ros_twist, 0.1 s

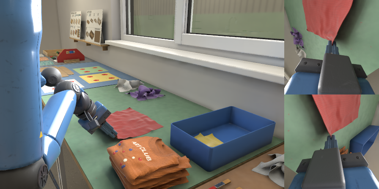R 337 -24 825, 63 1 -78, 78 1 63, 2. L 338 205 825, 63 0 -78, -78 -1 -63, 2. Base. Camera 41 -688 1209, 51 80 -32, 84 -54 0

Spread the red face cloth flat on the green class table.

right_twist: {linear: {x: 0.000, y: 0.000, z: 0.000}, angular: {x: -0.04, y: 0.01, z: 0.00}}
right_gripper: {position: 0.003}
left_twist: {linear: {x: -0.004, y: 0.002, z: -0.001}, angular: {x: 0.00, y: 0.00, z: 0.00}}
left_gripper: {position: 0.000}
cmd_vel: {linear: {x: 0.000, y: 0.000}, angular: {z: 0.00}}
